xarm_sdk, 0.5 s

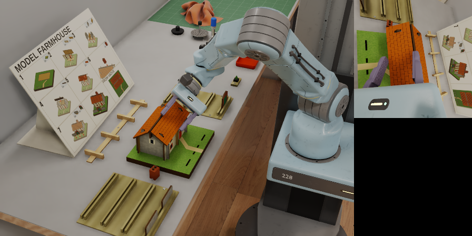R 280 -393 117, 79 -36 -50, -1 -82 57, 56. Base. Camera 1222 25 838, -75 -31 -58, -38 93 0
arm.set_servo_cartesian([280.3, -393.0, 117.3, 131.0, -40.6, 36.1])
arm.set_gripper_position(658)
base.move(0.0, 0.0, 0.0)

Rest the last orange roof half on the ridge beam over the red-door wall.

arm.set_servo_cartesian([280.5, -392.9, 115.4, 131.3, -40.5, 35.8])
arm.set_gripper_position(835)
base.move(-0.1, 0.0, 0.0)
